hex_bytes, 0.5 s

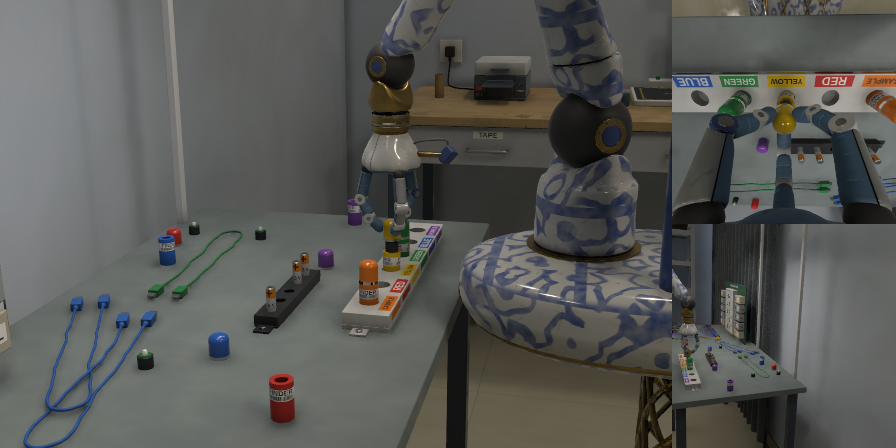R 81 389 1344, 1 100 1, -72 1 -69, 22, tips 0 -18 146, 17 10 145, -16 9 146. Base. Camera 489, -1 28 96, 100 2 0

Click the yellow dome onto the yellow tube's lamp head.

7FE7FF8E5800800800F43800800800800800800800800800800800800
